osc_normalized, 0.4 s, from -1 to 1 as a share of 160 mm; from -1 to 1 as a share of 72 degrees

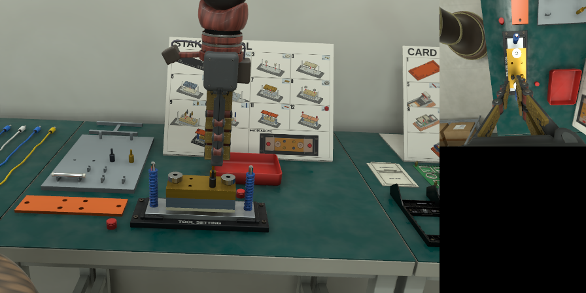R 574 -171 942, 0 0 -100, 97 22 0, 15. Camera -103 -321 1246, 90 20 -39, 23 -97 4

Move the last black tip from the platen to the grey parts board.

[0.004, 0.000, -0.046, 0.000, 0.000, 0.000, 0.77]
